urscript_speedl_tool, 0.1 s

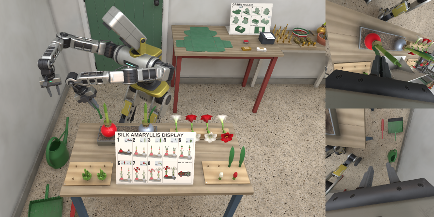R -623 996 1176, 0 100 0, -94 0 -34, 36. L -349 980 1054, 44 90 1, 90 -44 3, 4. Base. Camera 1254, 2 68 73, 100 -3 0

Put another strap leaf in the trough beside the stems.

speedl(in_tool([0.000, 0.000, 0.000, 0.00, 0.00, 0.00]), a=5) # right
rq_move(171) # right
speedl(in_tool([-0.006, 0.048, 0.022, 0.00, 0.00, 0.00]), a=5) # left
rq_move(254) # left
set_base([0.000, 0.000, 0.00])
